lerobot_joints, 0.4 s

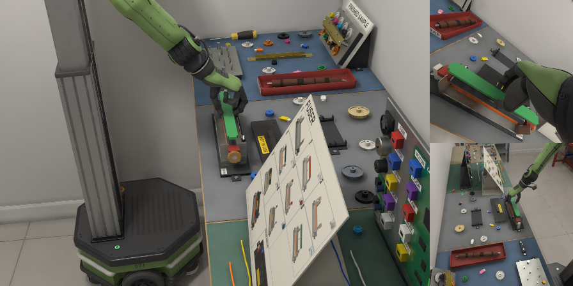R joints -53 85 98 -9 86, 338 -488 105, 0 0 -100, 100 -4 0, 24, tips 15 27 124, 24 66 125, 7 66 125, -10 42 56. Torso joints 880. Base. Camera 176 -1815 843, 8 84 -53, 99 -13 -6
{"j1.pos": -53.1, "j2.pos": 84.7, "j3.pos": 97.8, "j4.pos": -9.2, "j5.pos": 86.2, "grip.pos": 25, "thumb_x.pos": 15.1, "thumb_y.pos": 27.1, "thumb_z.pos": 124.2, "index_x.pos": 23.7, "index_y.pos": 66.3, "index_z.pos": 125.0, "middle_x.pos": 6.8, "middle_y.pos": 65.9, "middle_z.pos": 125.0, "ring_x.pos": -9.8, "ring_y.pos": 42.3, "ring_z.pos": 56.0, "t1.pos": 880.2, "forward.pos": 0.0, "left.pos": 0.0, "turn_left.pos": 0.0}

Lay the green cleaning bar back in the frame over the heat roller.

{"j1.pos": -53.1, "j2.pos": 84.6, "j3.pos": 97.9, "j4.pos": -9.3, "j5.pos": 86.2, "grip.pos": 10, "thumb_x.pos": 15.9, "thumb_y.pos": 35.5, "thumb_z.pos": 121.9, "index_x.pos": 22.6, "index_y.pos": 62.2, "index_z.pos": 124.0, "middle_x.pos": 6.4, "middle_y.pos": 61.3, "middle_z.pos": 123.3, "ring_x.pos": -9.8, "ring_y.pos": 41.5, "ring_z.pos": 56.3, "t1.pos": 873.7, "forward.pos": 0.0, "left.pos": 0.0, "turn_left.pos": 0.0}
